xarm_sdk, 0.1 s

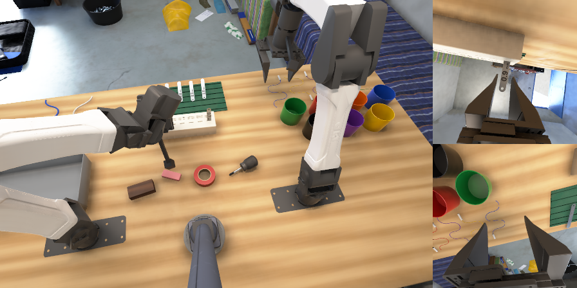R 398 -296 919, -4 6 -100, 6 100 6, 75. L 330 75 884, 84 -3 -54, 5 100 1, 28. Camera -94 -12 1429, 50 -9 -86, -18 -98 0
right.set_servo_cartesian([398.4, -295.6, 919.2, 176.8, -2.8, 176.5])
right.set_gripper_position(850)
left.set_servo_cartesian([330.1, 74.7, 883.9, 179.0, 57.4, 176.4])
left.set_gripper_position(317)

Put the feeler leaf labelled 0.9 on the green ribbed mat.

left.set_gripper_position(106)
